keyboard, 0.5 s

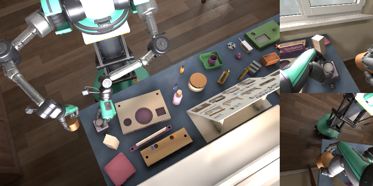R -381 911 258, 7 89 -46, 10 45 89, 51, tips 14 13 124, 24 79 125, 6 81 125, -10 43 56, -22 41 51. L -251 958 275, -46 84 -27, -50 0 86, 24, tips 15 -19 124, 15 -72 125, 7 -45 62, -10 -42 56, -22 -42 51. Base. Camera 1026, -5 91 41, 100 5 0

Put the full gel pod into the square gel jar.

R> x15 thumb 1 0 0 L> f6 s1 x15
